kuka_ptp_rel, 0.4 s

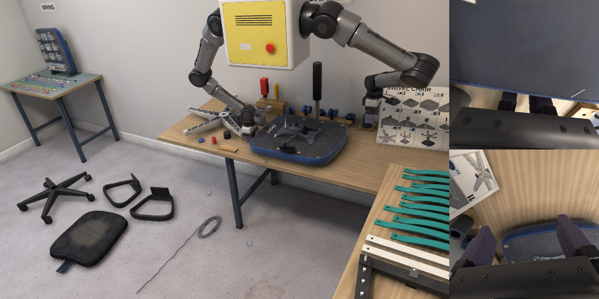R joints 16 60 -57 107 48 -67 -46, 337 -356 828, -1 0 -100, -100 -2 1, 90. L joints 12 43 -84 90 21 -50 -15, 188 250 652, 0 0 -100, -100 -5 0, 20. Torso joints 486. Base. Camera -1225 -672 1640, 67 53 -52, 55 -82 -14

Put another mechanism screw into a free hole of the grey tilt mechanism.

R: PTP_REL {A1 0.02, A2 0.02, A3 0.01, A4 0.09, A5 0.02, A6 -0.05, A7 0.04}
L: PTP_REL {A1 2.67, A2 5.52, A3 -0.45, A4 12.14, A5 1.51, A6 -6.80, A7 1.76}
L: GRIP(13.6)
